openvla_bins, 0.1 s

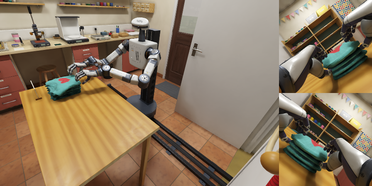R -560 -156 1145, -45 88 -12, -37 -31 -88, 46, tips 15 16 124, 21 77 125, 4 78 125, -13 78 122, -28 79 109. L -471 -96 1064, -67 74 7, 57 45 69, 47, tips 15 -16 124, 21 -77 125, 4 -78 125, -13 -78 121, -28 -80 109. Base. Camera 625, 5 -83 -55

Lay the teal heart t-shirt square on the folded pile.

129 126 128 129 129 127 122 128 128 128 128 128 128 128 128 128 128 128 128 128 128 128 129 126 127 130 129 126 124 128 128 128 128 128 128 128 128 128 128 128 128 128 128 128 128 128 128
